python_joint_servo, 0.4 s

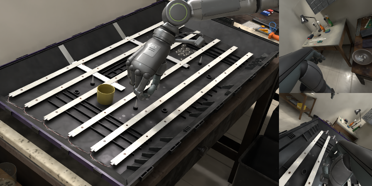R joints -20 57 98 90 -51 -59, 367 -551 59, 1 1 -100, 71 71 2, 3, tips 21 40 128, 22 68 130, 8 54 74, -12 51 67, -26 50 61. L joints 33 13 97 10 -92 11, 729 265 226, 0 0 -100, -100 0 0, 114, tips 18 13 147, 25 -124 148, 5 -124 149, -15 -125 145, -33 -123 122. Torso joints 880. Camera 589 348 702, -18 -81 -56, -98 13 12
right.servo_j([-0.345, 1.002, 1.713, 1.563, -0.891, -1.036])
right.gripper.move(0.003)
right.move_thumb(0.021, 0.040, 0.128)
right.move_index(0.022, 0.068, 0.130)
right.move_middle(0.008, 0.054, 0.074)
right.move_ring(-0.012, 0.051, 0.067)
right.move_little(-0.026, 0.050, 0.061)
left.servo_j([0.581, 0.235, 1.693, 0.172, -1.606, 0.184])
left.gripper.move(0.114)
left.move_thumb(0.018, 0.013, 0.147)
left.move_index(0.025, -0.124, 0.148)
left.move_middle(0.005, -0.124, 0.149)
left.move_ring(-0.015, -0.125, 0.145)
left.move_little(-0.033, -0.123, 0.122)
torso.move(0.880)

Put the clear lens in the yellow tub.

right.servo_j([-0.094, 0.955, 1.484, 1.535, -1.049, -1.076])
right.gripper.move(0.000)
right.move_thumb(0.021, 0.046, 0.125)
right.move_index(0.023, 0.061, 0.127)
right.move_middle(0.008, 0.053, 0.075)
right.move_ring(-0.012, 0.051, 0.066)
left.servo_j([0.580, 0.235, 1.695, 0.173, -1.607, 0.185])
